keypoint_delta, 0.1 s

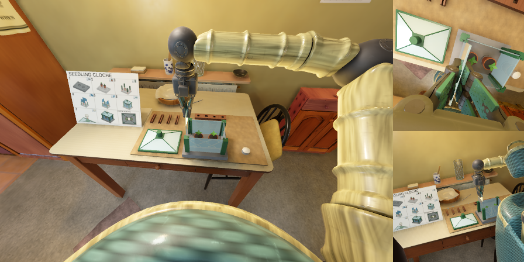R -38 330 436, 0 100 1, 100 0 -9, 3. Camera 1319, 0 72 70, 100 0 0

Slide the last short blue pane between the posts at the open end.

R500505500505500500496500501
